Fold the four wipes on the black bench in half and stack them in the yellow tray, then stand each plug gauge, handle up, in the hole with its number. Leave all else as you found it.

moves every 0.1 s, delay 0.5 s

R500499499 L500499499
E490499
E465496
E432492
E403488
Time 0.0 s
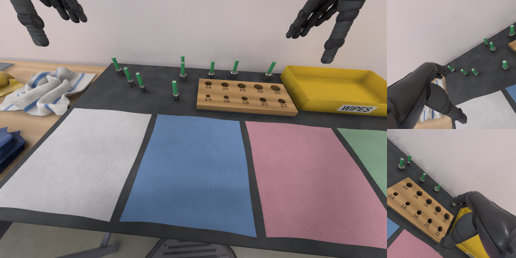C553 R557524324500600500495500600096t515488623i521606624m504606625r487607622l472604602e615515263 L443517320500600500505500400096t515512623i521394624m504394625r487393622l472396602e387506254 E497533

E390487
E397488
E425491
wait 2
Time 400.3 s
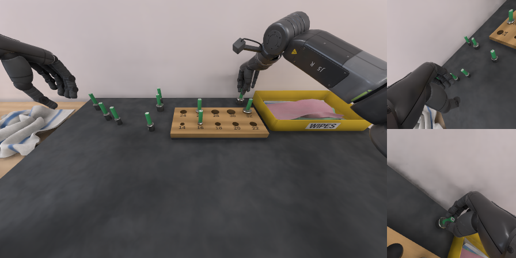C543 R548559372500600500492500600005t515536624i521555625m504557626r487551622l472553609e590533282 L422537318500600500480500402031t515476624i521430625m504430626r487430622l472427609e372530245 E500522

hold
R501497498
R501495499
R501493499
R500492499
R500489498
R500486498
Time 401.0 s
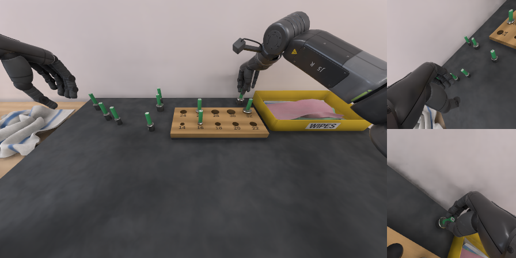C543 R548559372500600500492500600005t515536624i521555625m504556625r487550622l472551609e590533282 L422537318500600500480500402031t515476624i521430625m504430626r487430622l472427609e372530245 E500522

R501483498t500509497
R501483499t500510496i499495498m500495498
R501484499t500511496i499494498
R500485499
R500487499i500494498
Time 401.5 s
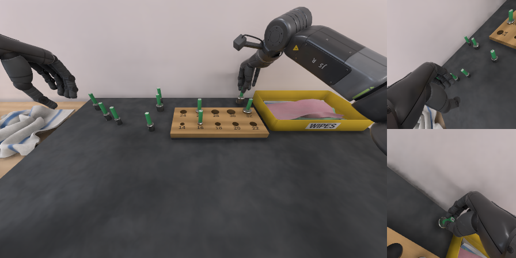C543 R548557372500600500492500600005t515536624i521555625m504556625r487550622l472551609e589532282 L422537318500600500480500402031t515476624i521430625m504430626r487430622l472427609e372530245 E500522

R501489499
hold
R501497498
hold
hold
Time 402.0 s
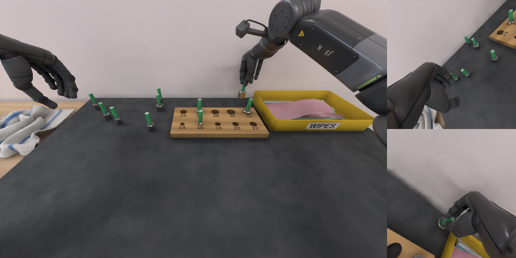C543 R548550372500600500492500600004t515536624i521555625m504556626r487550622l472551609e587528282 L422537318500600500480500402031t515476624i521430625m504430626r487430622l472427609e372530245 E500522

hold
R498498494500498500500
R494499489500497500500
R490499481500495500500
R487500476500494500500
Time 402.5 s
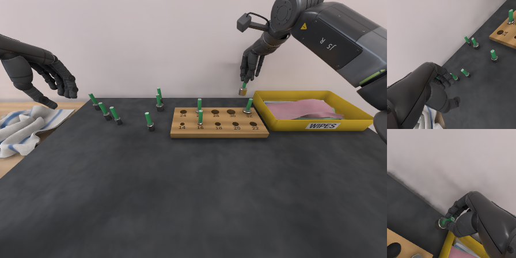C543 R548547372500600500492500600004t515536624i521554625m504556626r487550622l472551609e586527282 L422537318500600500480500402031t515476624i521430625m504430626r487430622l472427609e372530245 E500522

R485499473500494500500
R484500473499494500500
R484499473499493500500
R484499473500493500500
R485499473500493501500e509500495
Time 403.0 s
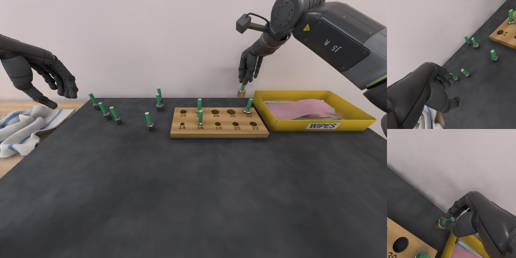C543 R544548366500600501486500599004t515536624i521554625m504556626r487550622l472551609e590527281 L422537318500600500480500402031t515476624i521430625m504430626r487430622l472427609e372530245 E500522

R486500474500494501500e508499495
R490502481499496500500
R494504489
R497507494t500510497m501494497
R498506495
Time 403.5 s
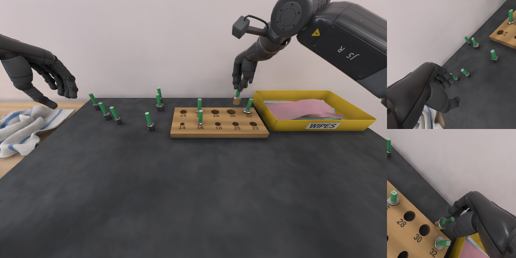C543 R537548355500600501477499597004t515536624i521554625m504556626r487550622l472551609e594528279 L422537318500600500480500402031t515476624i521430625m504430626r487430622l472427609e372530245 E500522

hold
R500500498
hold
hold
hold
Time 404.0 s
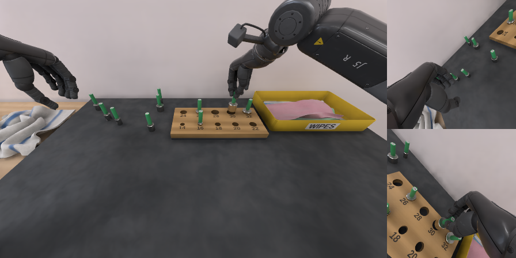C543 R533551348500600500472500596004t515536624i521554625m504556626r487550622l472551609e597529277 L422537318500600500480500402031t515476624i521430625m504430626r487430622l472427609e372531245 E500522

hold
R501498498501500500500
R501499498502499500500
R501499498503500500500
R500499498
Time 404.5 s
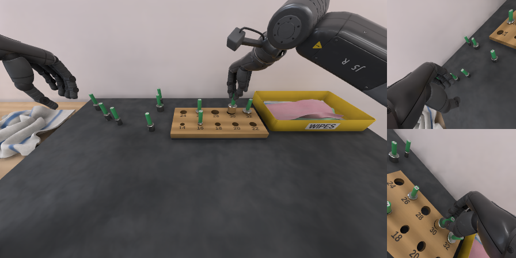C543 R533552348500600500472500596004t515536624i521554625m504556626r487550622l472551609e597529277 L422537318500600500480500402031t515476624i521430625m504430626r487430622l472427609e372531245 E500522

R500499498502500500500
R500499497502499499500
R501499497502500499500
R501498498502500499500
R500498499
R500499499501500500500
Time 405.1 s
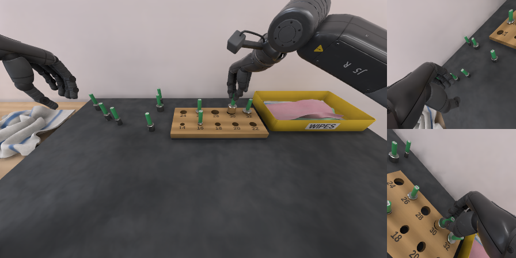C543 R533552348500600502472498596004t515536624i521554625m504556626r487550622l472551609e598530277 L422537318500600500480500402031t515476624i521430625m504430626r487430622l472427609e372531245 E500522

hold
hold
hold
R501498498
R501498498501500500500
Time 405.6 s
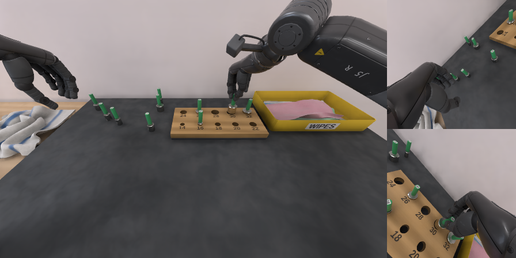C543 R533552347502600505472495596004t515536624i521554625m504556626r487550622l472551609e599530276 L422537318500600500480500402031t515476624i521430625m504430626r487430622l472427609e372531245 E500522

hold
R501499499
R501500499
R500502499
R500502499
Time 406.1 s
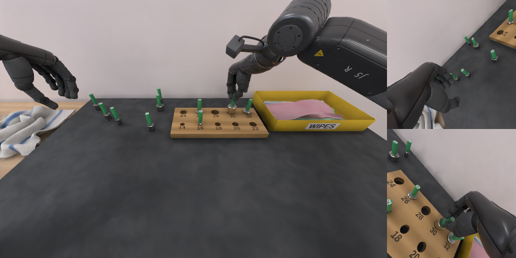C543 R533552347501600505472495596004t515536624i521554625m504556626r487550622l472551609e599530276 L422537318500600500480500402031t515476624i521430625m504430626r487430622l472427609e372531245 E500522

R501502499
hold
hold
hold
R500499499
